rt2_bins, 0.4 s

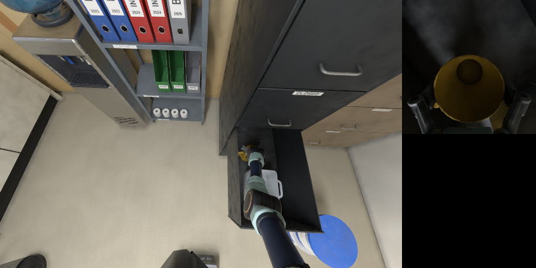R 138 -435 488, 3 -34 -94, -100 -8 0, 94. Base. Head -50 69. Camera 236 -43 1440, 23 -28 -93, -77 -64 0

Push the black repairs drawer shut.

0 128 133 142 128 128 128 0 128 128 128 128 128
